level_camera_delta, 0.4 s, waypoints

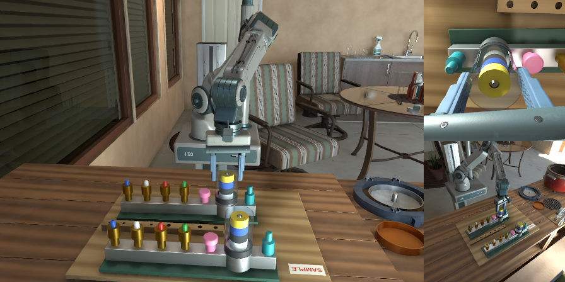R 42 374 752, 0 100 0, -100 0 -4, 59. Base. Camera 1308, 0 34 94, 100 0 0

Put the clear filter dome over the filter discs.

R499499500500502500512 B500500500
